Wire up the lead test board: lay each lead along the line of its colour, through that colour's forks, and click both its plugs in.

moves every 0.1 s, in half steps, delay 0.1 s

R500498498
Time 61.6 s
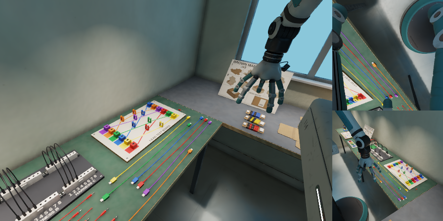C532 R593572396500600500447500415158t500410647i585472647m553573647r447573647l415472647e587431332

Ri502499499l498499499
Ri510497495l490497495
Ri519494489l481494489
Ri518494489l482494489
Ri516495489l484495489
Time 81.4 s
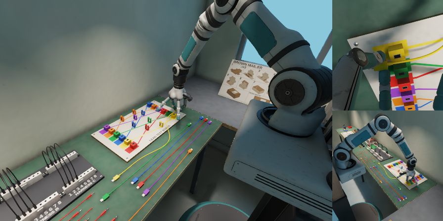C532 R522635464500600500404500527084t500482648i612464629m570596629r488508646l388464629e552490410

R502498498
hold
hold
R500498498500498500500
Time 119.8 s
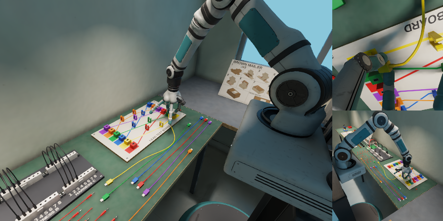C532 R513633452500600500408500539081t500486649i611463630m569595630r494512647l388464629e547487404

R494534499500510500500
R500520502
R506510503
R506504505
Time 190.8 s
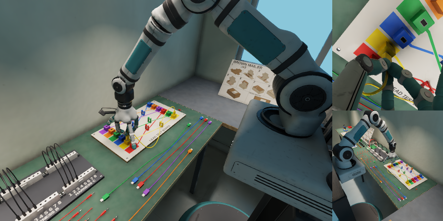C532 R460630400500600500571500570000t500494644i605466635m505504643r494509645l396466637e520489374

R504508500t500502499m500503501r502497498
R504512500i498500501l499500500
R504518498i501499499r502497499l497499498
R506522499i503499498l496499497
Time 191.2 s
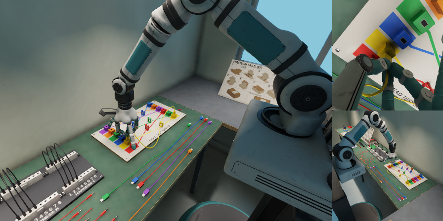C532 R460631400500600500571500570001t500494644i601467638m506505643r494510645l399467639e520490374

R506520499l497499498
R508520499t500502499m498500500r502496498
Rt500503499r503495498
Rt500504498i499500501m497499499r503494498l501500501
Rt500505498m497498498r504494497
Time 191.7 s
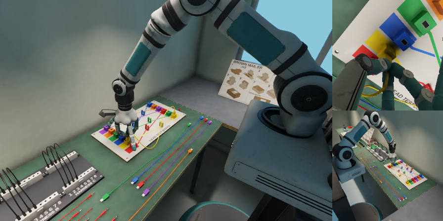C532 R460632400500600500571500570001t500494644i604466637m506506644r494510645l396466637e519491375

Rt500506497i498501501m496497498r504493497l502501501
R508522499i498501501m496497497r504492496
R508526499t500507496i498501501m496496497r505492496l502501501
Rt500508495i498500501m495496496r505491495l502501501
hold
Rt500509495i498501502m495495496r506490495l502501502
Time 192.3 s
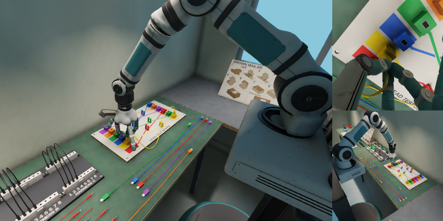C532 R460632400500600500571500570001t500495643i601467638m506506644r494510645l399467638e519491375

Rt500510494m494494495r507489494
Rt500511494
Rt500512493m494493494r507488493
Rm493493494r508488493l501500500
Rt500513492i499500500m493492494r508487492
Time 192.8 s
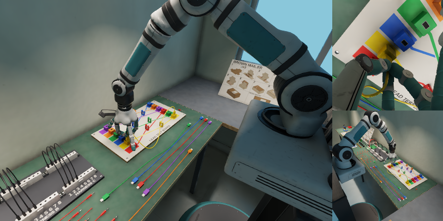C532 R459632399500600500571500570000t500495643i599468640m506506643r494510645l401468640e519491375

Rt500514491i498500501m492492493l502500501
Rm492491493r509486491
Rt500515490i498500501m492491492r509485491l502501501
Rt500516489i498501501m491490491r510485490l502501501
hold
Rt500517488i498501501m491489491r511484489l502501501
hold
Rt500518487i498501501m490489490r511483488l502501502
Rt500519486i498501501m489488489r512482487l502500501
R508516501t500514490i501499499m492492492r509486490l499499499
R504502500t500500498i509497495m499501499r502496497l490496493
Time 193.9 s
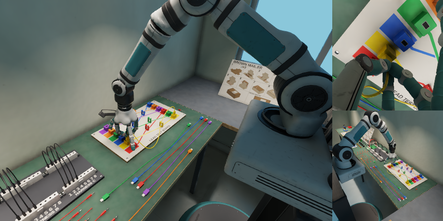C532 R459632399500600500571500570000t500495643i594470643m505505643r494510644l406470643e519491375

R504498500t500486503i517494488m506511503r495505502l484495490
R504498500t500483504i516495489m507514504r493508502l485495489
R502496500t500483504m507514504r492510503l490497492
R502494500t500493502i505499496m504506502r496505502
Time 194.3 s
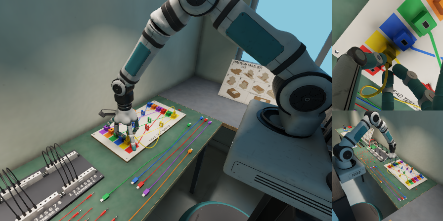C532 R459632400500600500571500570020t500481646i610464632m510514646r490515646l391465633e519491375

R502492500t500499500
R502488500i501500499
R502480500l499500499
R504470500r500500499
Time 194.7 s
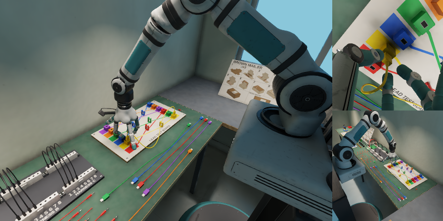C532 R459630399500600500571500570029t500478647i613464630m513518647r487518647l388464630e520490374

R504454500
R502434502
R502430500
R502438500
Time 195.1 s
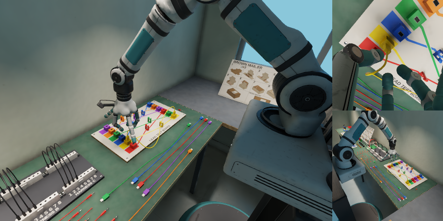C532 R459619400500600500571500570029t500478647i613464629m513518647r487518646l387464629e524484373

R502460500
hold
hold
hold
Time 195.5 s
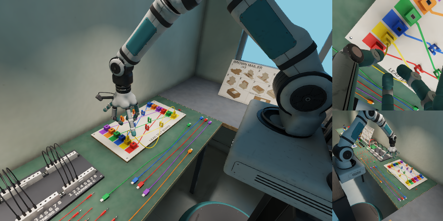C532 R459612399500600500571500570029t500478647i613464629m513518647r487518646l387464629e528479371

hold
R520500518500484500500t500502500m498497500r501498500
R540502538500466500500t500505500m497495500r502496500
R555504554500454500500
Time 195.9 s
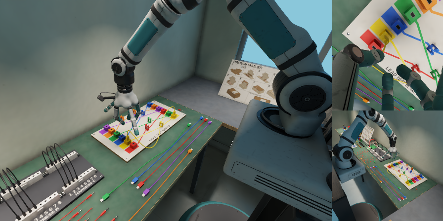C532 R462613402500600500565500576026t500479647i613464629m512517647r487517646l387464629e528479372

R562506559500446500500t500505500m496495499r503496500
R566506563500442500500t500505500m496495499r503496500
R566506563500440500500t500505500r503496500
R566506563500440500500t500505500m497496500r503496500
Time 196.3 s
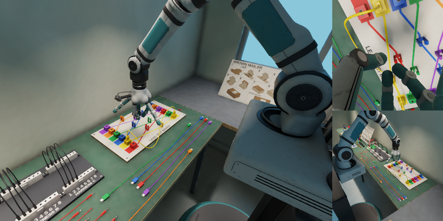C532 R475614415500600500529500596014t500485647i613464629m508511646r490513647l387464629e534477378

R566506565502440500500t500505500m497496500r503496500
R566506565502440500500t500505500m497496500r503496500
R566506563500442498500t500505500m496495501r504496500
R566506563500442498500t500505500m495495502r505495501
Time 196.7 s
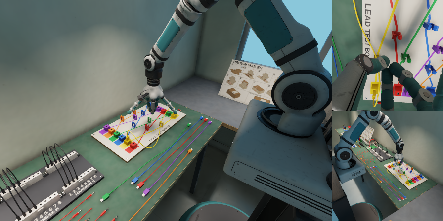C532 R489616429500600500484500599004t500492647i613464629m506507647r493509647l387464629e540476385

R564510561500440500500r506494501
R551522548500444500500t500507496i499500501m493492496r506494495l501500501
R537534534502452500500t500512492i495501504m489487492r509489490l504501504
R518542518502468500500t500513492i494502505m489487492r510489490l506502505
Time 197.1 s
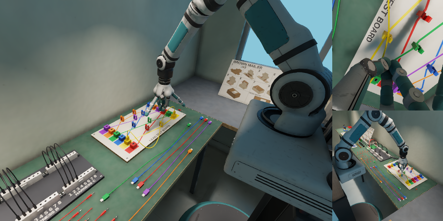C532 R501620441500600499445500583000t500495647i613464629m506505651r494506649l388464629e545477393

R506544505502486500500t500508495i494502505m491491494r508493494l506502505
R502544498502494498500t500503499i494502505m494496497r505497498l506502505
R502540496500496500500t500503498i494502505l506502505
R504536496i494502504r505496497l506502504
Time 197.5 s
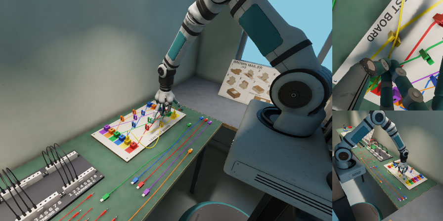C532 R503630442500600500435500576000t500495647i605466636m506505651r493506649l394466635e542483397

R506530497t500511493m489489492r509490492l503501502
R506526497t500519487i497501502m485482487r513484487l503501502
R506524497t500522485i494502503m483480484r515482485l506502504
R504522496i493502504m483479484
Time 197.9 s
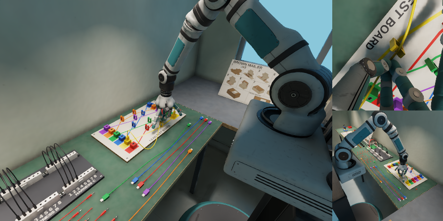C532 R503636442500600500435500576000t500496646i600468639m505504650r494505648l400467639e540488400

R504520496i493502504l506502503
R504512496i495502503l504501502
Ri496501502l504501502
Ri497501502l504501502
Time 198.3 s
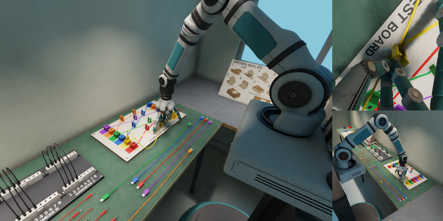C532 R504640441500600500435500576000t500497646i592470644m506504650r494505648l407470643e539490401

Rl504501502
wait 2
Ri499500500
Rm483480485
R502490500t500512491i506498497m488486490r510489490l494498497
R504482500t500496498i515495491m497500496r502501496l487496492
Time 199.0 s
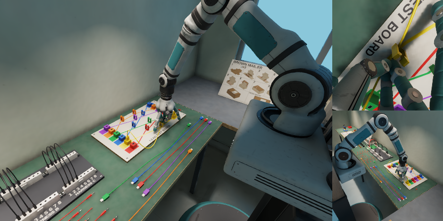C532 R504640441500600500435500576000t500497646i589471645m506504650r494505648l410471645e539490401

R508468501t500486500i517495489m502506495r495511499l482494489
R510458499t500486501i514496490m503508496l484495489
R512446499i511496491m507514500r496509500l489496491
R514440499i508497494m505509501r498504500l494498494
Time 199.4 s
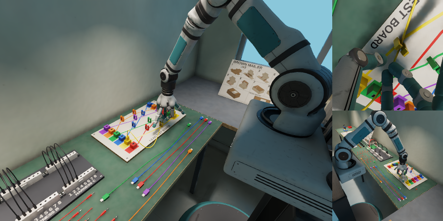C532 R505632441500600500435500576013t500483646i607466634m507508646r490513647l392465633e542485399

R514442501
R512448501l498500498
R510458499
R508468499l498499498
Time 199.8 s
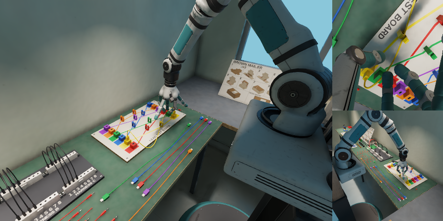C532 R508621442500600500435500576022t500481647i612464630m511515647r489515646l392465633e547477395

R504482500l495498495
Rl495498495
hold
Rl497499498
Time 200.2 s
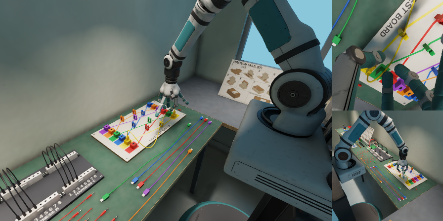C532 R508618442500600500435500576022t500481647i611464631m511515647r489515646l391464633e549475393

hold
Rl496499496
Rt500501500i504499496m503504500r501499500l496499496
Rl497499496
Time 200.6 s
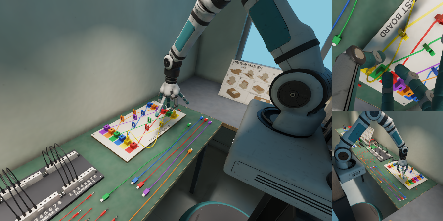C532 R508618442500600500435500576022t500481647i611464631m511515647r489515646l388464630e549475393

Rm503504500l499500498
Ri504499496m503504499l501500500
Ri504499496m503504499l501500501
Ri504499496m503504499
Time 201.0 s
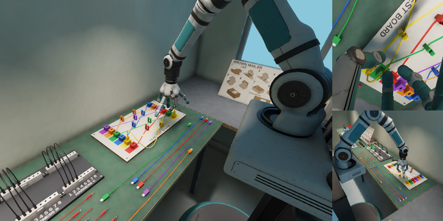C532 R508618442500600500435500576025t500482647i614463628m514520646r490515646l389464629e549475393

Ri503499496m504506500
Rm505507501
Ri502499497m505507501
Ri504499496m506507501
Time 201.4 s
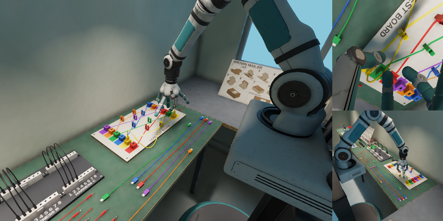C532 R508618442500600500435500576030t500482647i615463627m519527646r490514646l388463629e549475393

Ri504499496m506507501
Ri504499496m506507501
Ri502499498m505508500
R516496502500494500500m505507500
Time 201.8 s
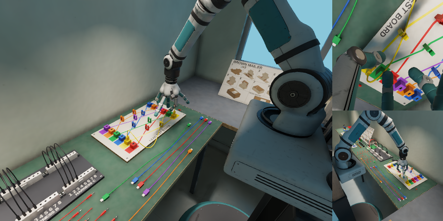C532 R508618442500600500435500576037t500482647i618462624m526535647r490514646l388463629e549475393

R544490505500482498500m505507500
R571488509498472498500i499500501m505507500
R589492513498462498500i498501502m504506499
R595510518498458498500
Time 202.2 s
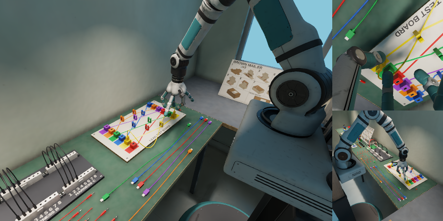C532 R519616443501600499424501565044t500482647i618462623m532543647r490514646l388463629e553472393

R590536521496456498500i498501502
R576558522496458498500i497501503m501501500
R561574516498464496500i497501503
R537572508500474498500
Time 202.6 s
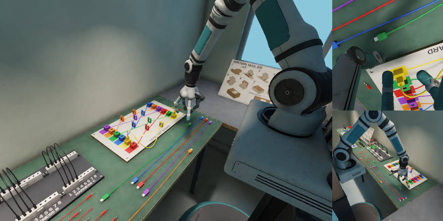C532 R537625448502600497407503537046t500482647i615463627m533546646r490514646l388463629e560475400

R516562500500486500500i498500501
R503542494i498500501
R501518494502500498500
hold
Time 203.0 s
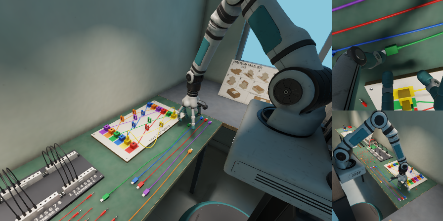C532 R541638448503600497404504528046t500482647i612463629m534546647r490514646l388463629e559483408

hold
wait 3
R498498498
hold
hold
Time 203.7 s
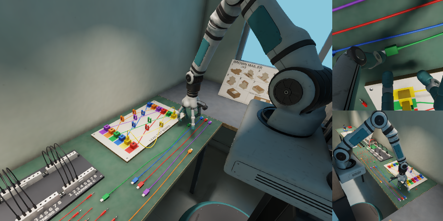C532 R541637448504600498404504528046t500482647i611464629m534546647r490514646l388463629e558484408

hold
R498518484496504504500
R495536471491506507500
R496540477493504505500
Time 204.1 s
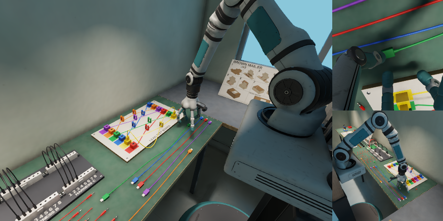C532 R540640445502600495405504530046t500482647i611464629m534546647r490514646l388463629e558485409

R499530490
R500516496
hold
Rr499501501
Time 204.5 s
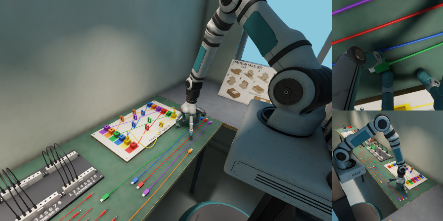C532 R539646444501600494405503531046t500482647i611464629m534546647r490514646l388463629e556489412

Rr498502501
Rt500502500r503495500
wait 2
Rt500502500r503495500
Rt500503499
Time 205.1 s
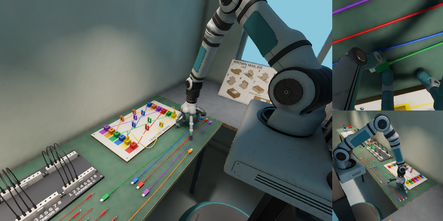C532 R539646444500600494405502531043t500482647i611464629m534546647r492511647l388463629e556489412

Rt500504498r503495499
Rt500506497
Rt500507497r503495497
Rt500507496r502497497
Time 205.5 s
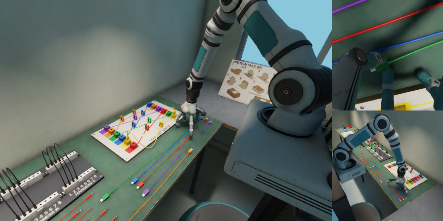C532 R539645444500600494405502531042t500483647i611464629m534546647r493510648l388463629e556489412

Rt500507496r500498498
Rt500507496r499499498
Rt500506497r500497497
Rt500504499r501495497
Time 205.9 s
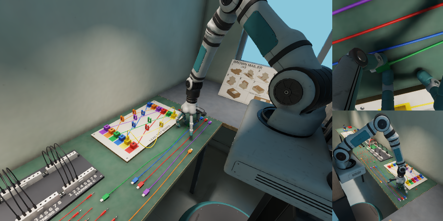C532 R539646444501600494405502531041t500485646i611464629m534546647r492511647l388463629e556489412

Rt500502500r503493497
Rt500500501r502494499
R502498498t500500501
R502496498
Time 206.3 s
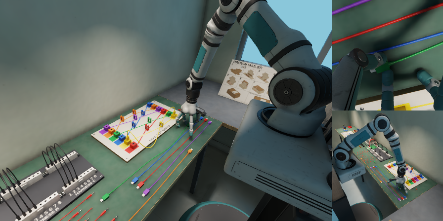C532 R539646444501600494405502531042t500484647i611464629m534546647r492511647l388463629e556489412

R502492498
R502488498t500502497r502499499
R500482498t500503495
R500476498r503499498
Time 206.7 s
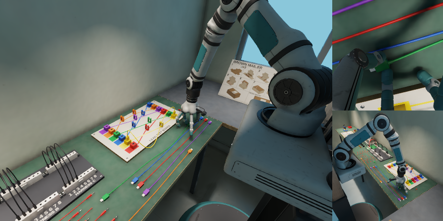C532 R539644444501600494405503531042t500482648i611464629m534546647r492510647l388463629e557488411

R500468498t500505495r503497497
R502464498t500505498r502495497
R502462500t500505501r501493497
R502464500
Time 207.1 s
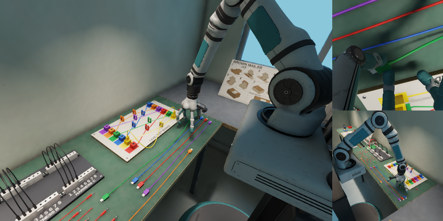C532 R539638443500600494405502531042t500484644i611464629m534546647r494512647l388463629e558483408

R500478500
R500492498
hold
hold
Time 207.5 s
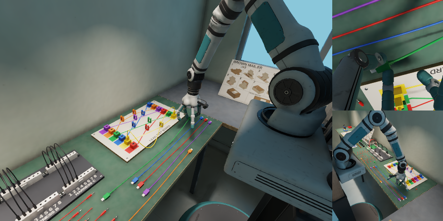C532 R539633443501600494405503531042t500484647i611464629m534546647r493511647l388463629e559480406

R518492520
R534486544
R546480561502500500500
R547474569
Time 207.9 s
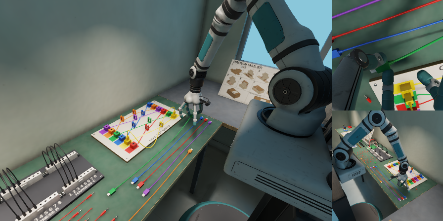C532 R544632450500600494405502531042t500484647i611464629m534546647r493511647l388463629e562480407

R515456564504500500500
R477442552
R446438539504500500500
R428446531
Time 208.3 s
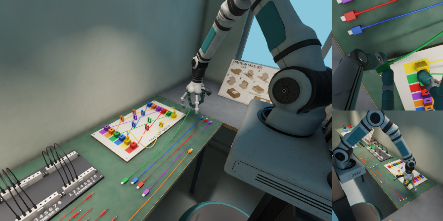C532 R544622463500600496405501531042t500484647i611464629m534546647r493511647l388463629e566479407

R419466528502500500500
R413486529502500500500
R410498533504500500500
R410504533
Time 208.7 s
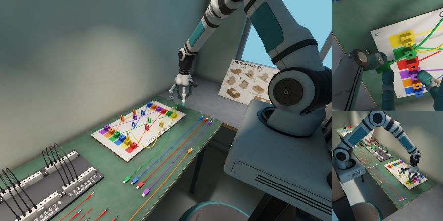C532 R525616470500600497405501531042t500484647i611464629m534546647r493511647l388463629e559481406

R412512531504500500500
R421526528
R450552517
R479574506502500502500
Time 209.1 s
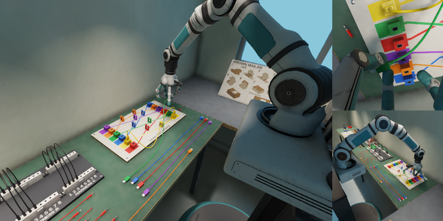C532 R507621477501600499405501531042t500484647i611464629m534546647r493511647l388463629e549491410

R496572500
R502554498
R502528498
hold
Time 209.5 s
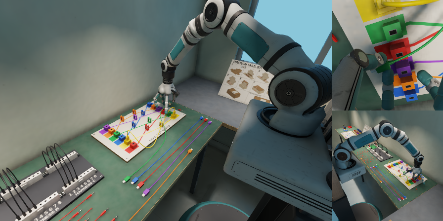C532 R506635477500600500405500531042t500484647i611464629m534546647r493511647l388463629e546502414

hold
hold
R502508500t500499499r501498499
R502518500500502500500r501496499
R502518500t500499498r501495499
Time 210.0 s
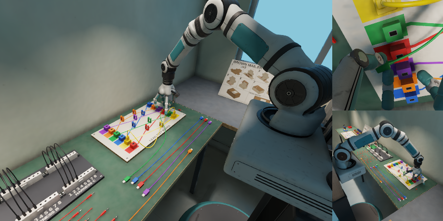C532 R506636477500600500405500531042t500484647i611464629m534546647r493511647l388463629e545503414

R502514498r501493498
R502510498t500502499r502493498
R502506498t500505499r503494497
R500506498
